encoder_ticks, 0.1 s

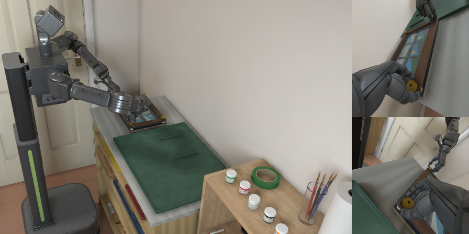R joints 88 50 -116 100 123 -45 -73, 442 -152 896, 0 -1 -100, -19 98 -1, 30, tips 13 18 105, 20 60 105, 5 61 106, -8 34 54, -18 33 49. L joints 86 59 -116 122 45 -37 44, 438 158 895, -2 1 -100, -76 65 2, 30, tips 13 -18 104, 20 -61 106, 5 -60 105, -8 -34 55, -18 -34 49. Torso joints 766. Base. Camera -143 -1773 2000, 40 75 -52, 90 -44 6
3051,2621,733,3187,3449,1537,1215,30,13,18,105,20,60,105,5,61,106,-8,34,54,-18,33,49,3023,2722,728,3439,2559,1629,2553,30,13,-18,104,20,-61,106,5,-60,105,-8,-34,55,-18,-34,49,766,0,0,2048

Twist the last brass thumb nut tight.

3021,2510,775,3048,3495,1276,880,30,12,19,104,20,60,105,5,61,106,-8,35,55,-18,33,50,2898,2672,843,3497,2349,1303,3010,30,12,-18,104,20,-61,106,5,-60,105,-8,-34,55,-17,-33,49,769,0,0,2048
